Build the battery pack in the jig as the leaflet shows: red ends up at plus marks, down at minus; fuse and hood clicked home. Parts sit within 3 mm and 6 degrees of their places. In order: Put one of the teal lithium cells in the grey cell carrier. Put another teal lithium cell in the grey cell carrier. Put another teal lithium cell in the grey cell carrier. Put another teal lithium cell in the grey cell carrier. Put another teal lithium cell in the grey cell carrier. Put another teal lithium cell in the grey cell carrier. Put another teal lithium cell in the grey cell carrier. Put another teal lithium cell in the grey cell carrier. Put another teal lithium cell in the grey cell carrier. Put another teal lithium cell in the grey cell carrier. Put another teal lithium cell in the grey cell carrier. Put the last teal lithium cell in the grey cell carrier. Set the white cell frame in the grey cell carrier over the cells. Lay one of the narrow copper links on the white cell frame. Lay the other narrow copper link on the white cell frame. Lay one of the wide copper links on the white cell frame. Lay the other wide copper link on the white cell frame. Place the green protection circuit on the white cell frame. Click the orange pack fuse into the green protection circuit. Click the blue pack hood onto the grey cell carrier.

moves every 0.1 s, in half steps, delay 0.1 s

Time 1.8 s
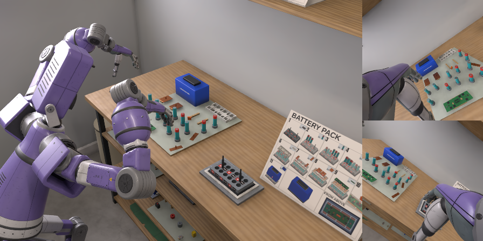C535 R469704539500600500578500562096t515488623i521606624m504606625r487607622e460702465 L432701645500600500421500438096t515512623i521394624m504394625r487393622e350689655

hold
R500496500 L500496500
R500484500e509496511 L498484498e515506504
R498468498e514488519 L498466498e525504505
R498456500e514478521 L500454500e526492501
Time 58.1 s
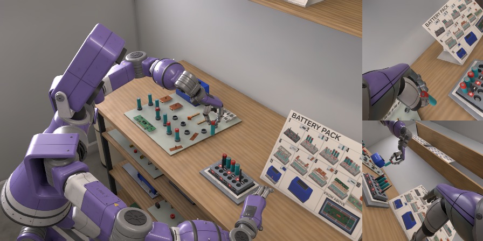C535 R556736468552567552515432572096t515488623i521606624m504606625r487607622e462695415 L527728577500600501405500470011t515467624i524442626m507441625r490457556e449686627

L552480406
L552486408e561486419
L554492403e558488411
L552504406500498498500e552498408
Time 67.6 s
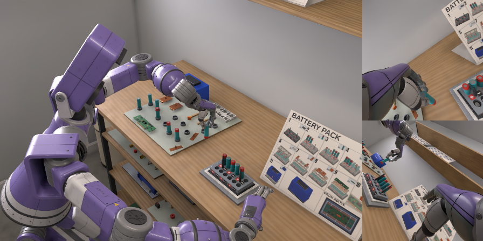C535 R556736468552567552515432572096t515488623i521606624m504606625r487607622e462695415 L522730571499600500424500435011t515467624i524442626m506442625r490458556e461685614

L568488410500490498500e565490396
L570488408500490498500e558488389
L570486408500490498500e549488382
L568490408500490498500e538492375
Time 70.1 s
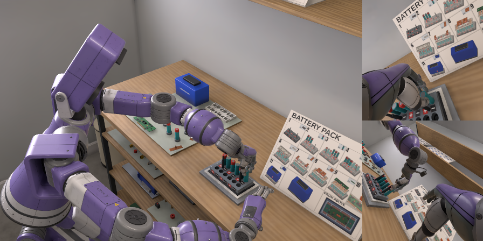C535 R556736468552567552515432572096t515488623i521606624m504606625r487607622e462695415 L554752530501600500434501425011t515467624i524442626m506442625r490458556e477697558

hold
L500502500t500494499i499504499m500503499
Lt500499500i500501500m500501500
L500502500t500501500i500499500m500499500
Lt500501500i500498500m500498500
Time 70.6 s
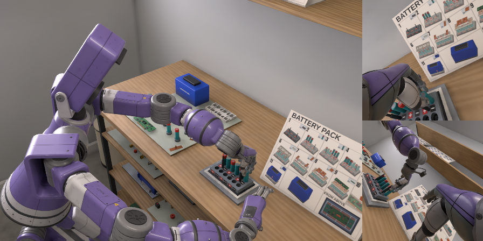C535 R556736468552567552515432572096t515488623i521606624m504606625r487607622e462695415 L554752530502600500434501425012t514468625i524442626m506441626r490458556e477697558

Lt500502500i500497500m500497500
L500498500t500502500i500497500m500497500
L500490500t500507500i500491500m500492500r500501504
L498478500t501505500r500501505
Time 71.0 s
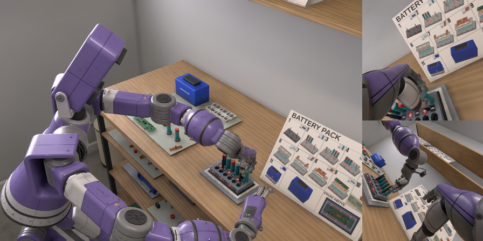C535 R556736468552567552515432572096t515488623i521606624m504606625r487607622e462695415 L554752530502600500434501425017t514471625i524439626m506438626r490458556e477697558

L496460504r500501505
L493448509r500501505e505466524
L486446518r500501505
L480454522m501499500
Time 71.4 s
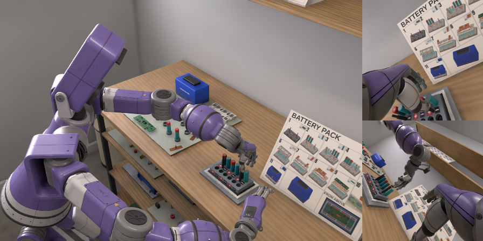C535 R556736468552567552515432572096t515488623i521606624m504606625r487607622e462695415 L553744531502600500434501425030t515475625i524431626m506431626r490459563e478691563

L486472516
hold
L500500498
hold
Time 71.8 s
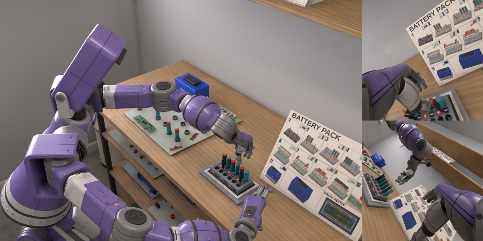C535 R556736468552567552515432572096t515488623i521606624m504606625r487607622e462695415 L550739533502600500434501425030t515476625i524431626m507430626r490460566e478689567

hold
Lt500504501i500494501m499504497
Lt499515502i497483502m498517486
Lt500527500i495473500m499524469
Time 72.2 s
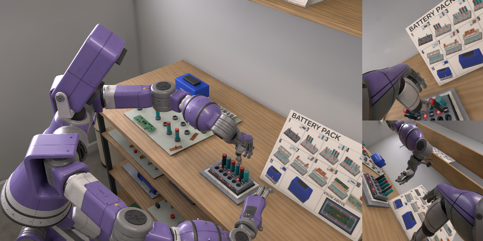C535 R556736468552567552515432572096t515488623i521606624m504606625r487607622e462695415 L550739533502600500434501425033t515478625i524427627m506434623r490460566e478689567

Lt500530497i495472497m501520461
Lt500521497i494482496m501506470
Lm501502485
Lm500501494
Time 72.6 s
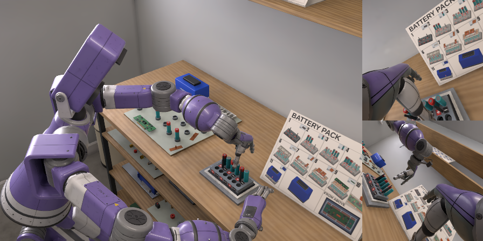C535 R556736468552567552515432572096t515488623i521606624m504606625r487607622e462695415 L550739533502600500434501425071t515511623i516395624m506456579r490460566e478689567

Lm500500495
L498498502t500494501i500502501
L491486511t500488501i500508501
L481474524500498500500t500485501i500511501
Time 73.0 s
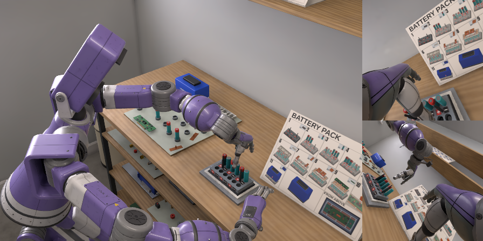C535 R556736468552567552515432572096t515488623i521606624m504606625r487607622e462695415 L550738534502600500434501425067t515508624i515396624m506456575r490460566e478689567

L463474546500492500500t500488500i500512500
L445482565500484500500t500488500i500513500
L434492578500478502500t500487500i500513500e484494588
L431498580500476502500t500487500i500513500e478486587
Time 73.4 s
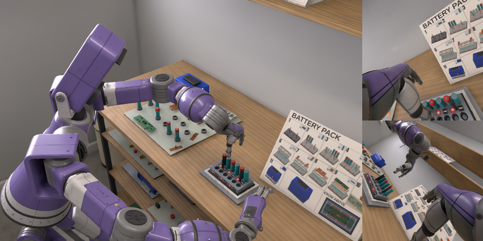C535 R556736468552567552515432572096t515488623i521606624m504606625r487607622e462695415 L540734546502600500441501419037t515488624i515416625m506456574r490460566e476687584

L431502580500476502500t500489500i500512500e473470582
L431506580500476502500t500501500i500502500e467456578
L431510582500476504500t500496499i500506499m500500498r500500499e464448571
L431510580500476504500t500498500i499504500m500501500r500500501e459444565
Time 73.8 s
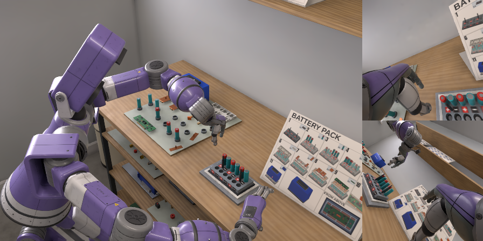C535 R556736468552567552515432572096t515488623i521606624m504606625r487607622e462695415 L527734560503600500453501412026t515482625i515425625m506456574r490460566e471682597

L431510580498476504500t500496500m500500501r500500501e455458565
L431510582498476502500i500501500m500500501e453470564
L429514583500476502500t501493499i501507499m500500499r500500498e451480564
L429514583500476502500t500499500i500502500m500499500r500500499e449492562
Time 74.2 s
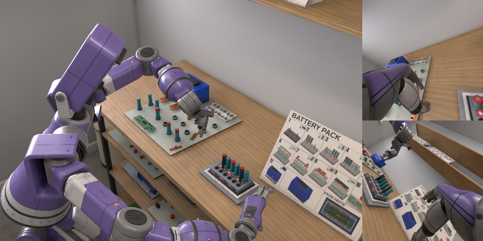C535 R556736468552567552515432572096t515488623i521606624m504606625r487607622e462695415 L513736577502600500468500405020t515477624i515429625m506457574r490460566e462674610

L431516580500476504500t500495499i500505499m500500499r500500499e447504562
L433518580500476504500t500502501i500498501m500500501r500500501e444512561
L434522578500476502500e442516557
L436526576500478500500e438520555
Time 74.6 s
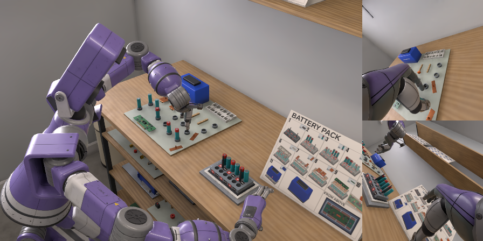C535 R556736468552567552515432572096t515488623i521606624m504606625r487607622e462695415 L498740593500600500485500401016t515475624i515431625m506457574r490460565e450674623

L443532565500486502500t500501500e441522547
L453538552500494502500e450522536
L473536529
L489530511
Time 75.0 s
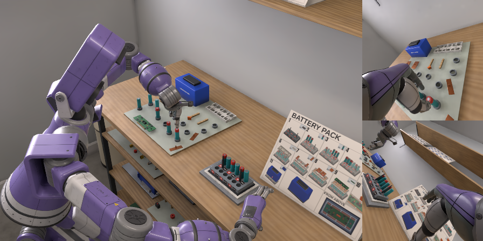C535 R556736468552567552515432572096t515488623i521606624m504606625r487607622e462695415 L487747606500600499493500400018t515476625i515430626m506457574r490460566e438678633

L498518502
hold
hold
hold
L502514498502498500500t500494500i500506500
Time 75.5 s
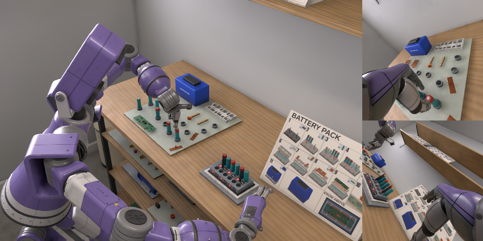C535 R556736468552567552515432572096t515488623i521606624m504606625r487607622e462695415 L487750606500600500493500400018t515476625i515430626m506457574r490460566e437680634

L504528498
L504532498t500494500i500506500
L502522498t500495500i500507500
L500512500t500495500i500507500
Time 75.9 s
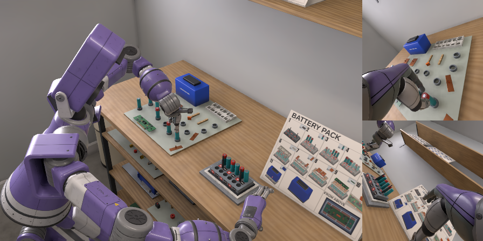C535 R556736468552567552516432572096t515488623i521606624m504606625r487607622e462695415 L487755606500600501494501400009t515470625i516436626m506457574r490460566e439682633

Lt500495500i501507500
Lt500495498i501505498
Lt500492497i501508497m500500497r500500497
hold
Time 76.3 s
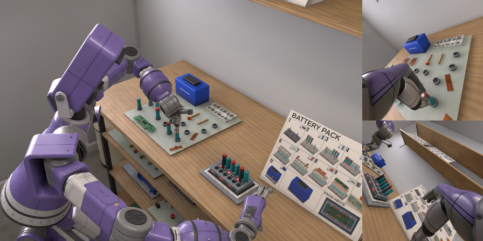C535 R556736468552567552515432572096t515488623i521606624m504606625r487607622e462695415 L487756606500600501494501400006t515469625i516440626m506457574r490460566e440682633

Lt500490498i501509498m500500497r500500497
Lt501491498m500500497r500500497
hold
L500496500i502510497m500500497r500500497
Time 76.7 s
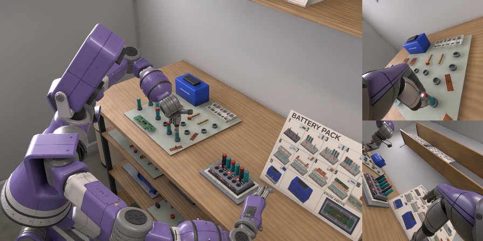C535 R556736468552567552515432572096t515488623i521606624m504606625r487607622e462695415 L487756606500600501494501400005t515468625i515440626m506456570r490460561e439682633

L500492500
L500492500m500500497r500499498
hold
Li501509497m500500497r500499499
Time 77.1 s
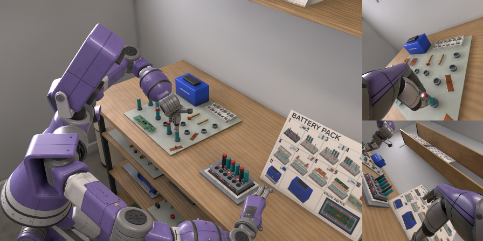C535 R556736468552567552515432572096t515488623i521606624m504606625r487607622e462695415 L487754606500600501494501400005t515468625i516440626m506456567r490459559e439682633

hold
L500496500
L502482498
L505466493
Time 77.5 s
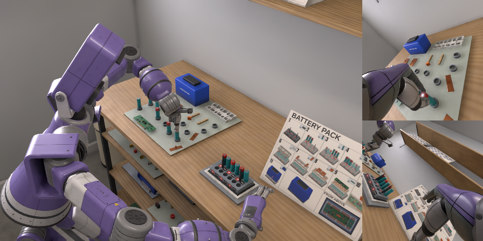C535 R556736468552567552515432572096t515488623i521606624m504606625r487607622e462695415 L487754606500600501494501400005t515468625i516440626m506456564r490458558e439682633

L519454474500502500500
L535454452500506500500e545468467
L550458430502508500500
L555468419502510500500
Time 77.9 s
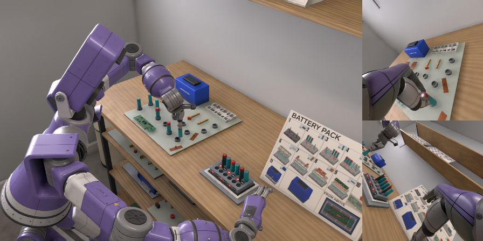C535 R556737468552568552516432572096t515488623i521606624m504606625r487607622e462695414 L494744597500600501491501400005t515468625i516440626m506456564r490458558e447676627

L561476415502512500500
L561482415502512502500e568482426
L561484415500512500500e561472417
L561486413500512500500e555472413
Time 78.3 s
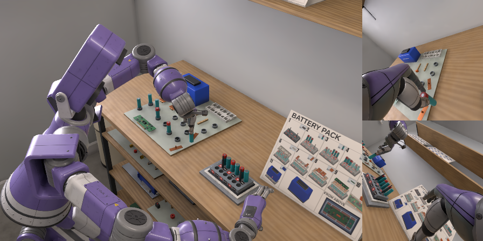C535 R556736468552568552516432572096t515488623i521606624m504606625r487607622e462695415 L506740580500600503483502402005t515468625i516440626m506456564r490458558e461672612

L563488412502512498500e552484410
L563492412502514500500e547498414
L563496412500514500500e539508415
L561504415500512498500e535514416
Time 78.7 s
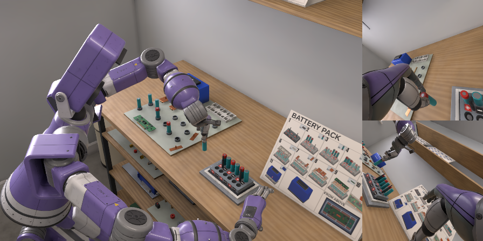C535 R556736468552567552516432572096t515488623i521606624m504606625r487607622e462695415 L519738561499600504474503404005t515468625i516440626m506456564r490458558e471670593

L550520428500508498500e529522422
L538532445
L521534471500502498500
L509530491
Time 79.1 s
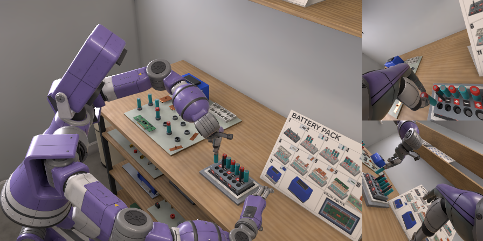C535 R556736468552567552516432572096t515488623i521606624m504606625r487607622e462695414 L528743550500600504470503405005t515468625i516440626m506456564r490458558e475674582

L502518502
hold
hold
hold
L500504498
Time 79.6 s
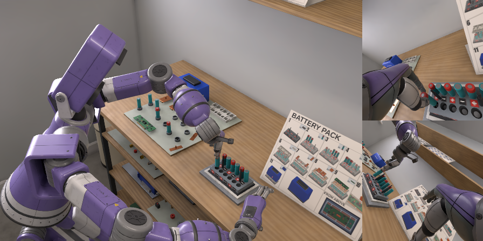C535 R556736468552567552515432572096t515488623i521606624m504606625r487607622e462695414 L528746549501600504470504405005t515468625i516440626m506456564r490458558e476677580

L500508498498500502500
L500516498
L500520500t502491498m500499500r500499499
L500524500
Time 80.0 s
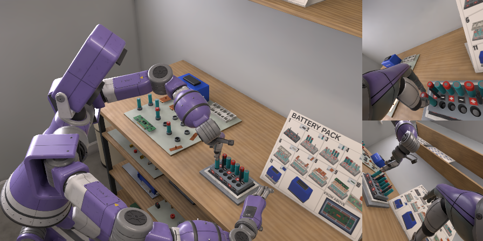C535 R556736468552567552515432572096t515488623i521606624m504606625r487607622e462695414 L528749549499600503470503405005t515468625i516440626m506456564r490458558e476679580

L500522500
L500516500
hold
hold
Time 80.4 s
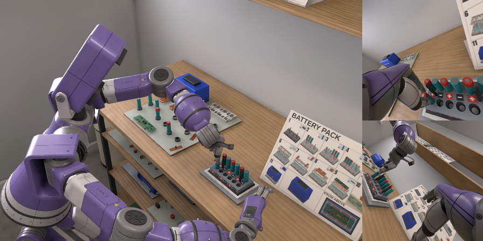C535 R556736468552567552515432572096t515488623i521606624m504606625r487607622e462695414 L528752549500600503470503405006t516469625i516440626m507455564r490457557e476681579

hold
L500502500t500495499i500504499
Lt499500500i500501500
Lt500501500i500499500
Lt500502500i500499500
Lt501502500i500498500
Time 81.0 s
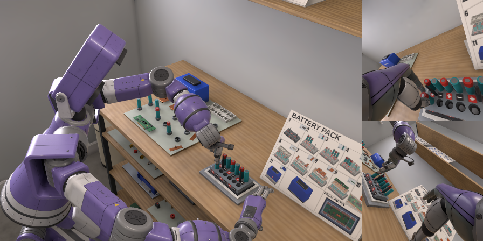C535 R556736468552567552515432572096t515488623i521606624m504606625r487607622e462695414 L528752549500600503470503405009t516470625i516439626m507455564r490457557e476681579

L500498500t501503500i500497500
L500488500t500507499i500492499m500500502r500501503
L498474504t499506499i499492499m500501506r500501505
L487462524500502500500t499503499m500501506r500501505e489466529
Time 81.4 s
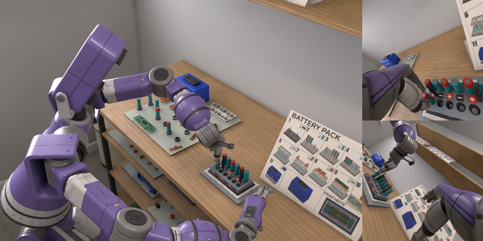C535 R556736468552567552515432572096t515488623i521606624m504606625r487607622e462695414 L528750549500600503470503405018t516476624i516432626m507456567r490458560e476680580

L473458549500504500500m500499504r500501505
L458464577500512500500t499500500m500500502r500501504
L448476594498520502500m500500502
L443484605498526502500e437476624
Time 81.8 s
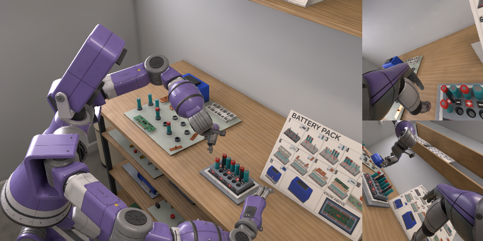C535 R556736468552567552515432572096t515488623i521606624m504606625r487607622e462695415 L520743563500600503462502407020t515477624i515429625m507456572r490460565e469672597

L443490605500528502500m500500502e425478617
L443494603500526502500e418488608
L443498601500526502500e407504605
L445498603498526500500m500500501e391508603
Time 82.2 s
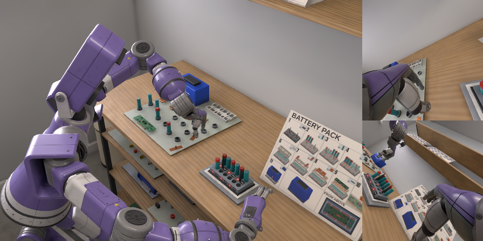C535 R556736468552567552515432572096t515488623i521606624m504606625r487607622e462695415 L510741582500600502447502415020t515477624i515429625m507456573r490460566e457670615

L443502601498526500500e382526594
L443498603498526500500e369548587
L441500605500526502500e356560577
L442502607500526502500
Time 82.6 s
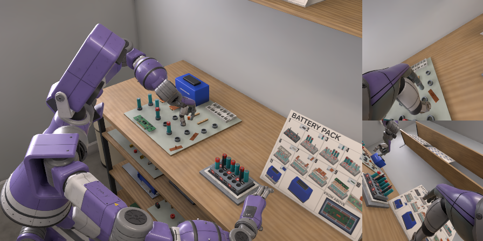C535 R556736468552567552515432572096t515488623i521606624m504606625r487607622e462695415 L498741603500600501431501427020t515477624i515429625m507456574r490460566e433675635

L443500601500526500500
L445498601500526500500
L443498605500526500500
L443500605500526500500
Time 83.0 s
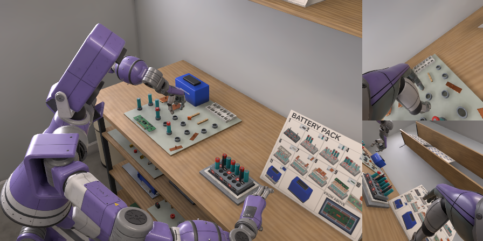C535 R556736468552567552515432572096t515488623i521606624m504606625r487607622e462695415 L486741625500600501419501441020t515477624i515429625m507456574r490460566e401689644

L441502605500528500500
L441504605500528500500
L443506603500528500500e431534476
L443510605500526502500e451530479
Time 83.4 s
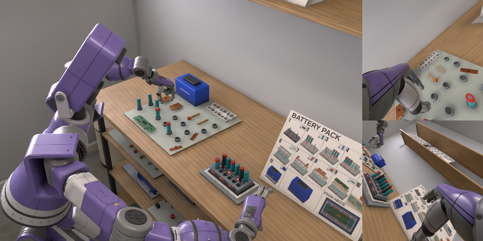C535 R556736468552567552515432572096t515488623i521606624m504606625r487607622e462695415 L473741649501600500408501460020t515477624i515429625m507456574r490460566e375701639

L445514601500524500500e466520484
L452522590500516500500e477512489
L460530573e485510492
L477536543
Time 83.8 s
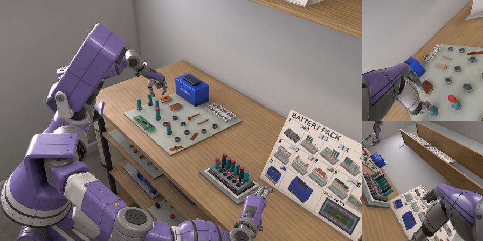C535 R556736468552567552515432572096t515488623i521606624m504606625r487607622e462695415 L463746668501600500404500471020t515477624i515429625m507456574r490460566e370704636

L492530517
L498518502
L500506500
hold
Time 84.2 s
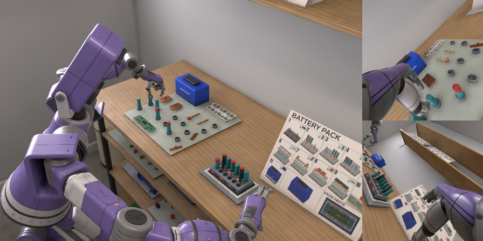C535 R556736468552567552515432572096t515488623i521606624m504606625r487607622e462695415 L461750670500600500404500471020t515477624i515429625m507456574r490460566e369705636

L500500500500502500500
hold
hold
L502516498t500498500i500503500
L504530498500498502500t500496500i500505500
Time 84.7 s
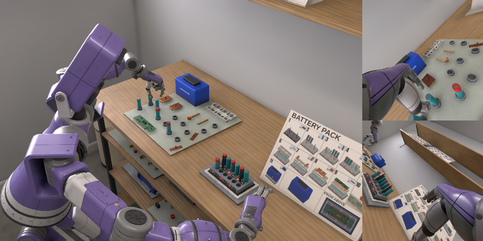C535 R556736468552567552515432572096t515488623i521606624m504606625r487607622e462695415 L462750670501600500404501472020t515477624i515429625m507456574r490460566e369705636

L504530498t500496500i500505500
L502522500t500496500i500506500
L500512500t500496500i501506500
Li501506500
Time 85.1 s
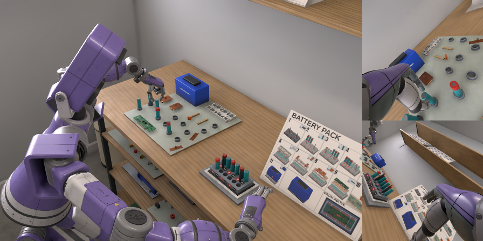C535 R556736468552567552515432572096t515488623i521606624m504606625r487607622e462695415 L462756669499600500404499471011t515472624i515436626m507456574r490460566e370705636

Lt500496500i501506500
Lt500496500i500504500
Lt500498499i500504498
Lt500494498i501508497m500500497r500500498
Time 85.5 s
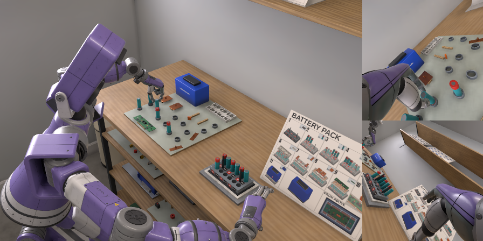C535 R556736468552567552515432572096t515488623i521606624m504606625r487607622e462695415 L462756669500600500404500471007t515470625i516440626m507456574r490460566e370705636

Lr500500497
Lt501492498m500500497r500500497
L500496500m500500497r500500497
L500492500m500500497r500500497
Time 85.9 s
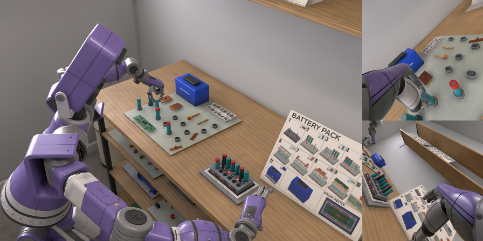C535 R556736468552567552515432572096t515488623i521606624m504606625r487607622e462695415 L462756669500600500404500471007t515470624i516441625m507456571r490460563e370705636

L500492500m500500497r500500497
hold
Lm500500497r500499498
hold
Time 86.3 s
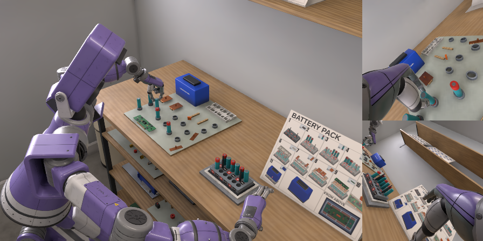C535 R556736468552567552515432572096t515488623i521606624m504606625r487607622e462695415 L462755669500600500404500471007t515470624i516441625m507456568r490459559e370704636

L500496500
L500482498
L503464492e498504498
L517454470
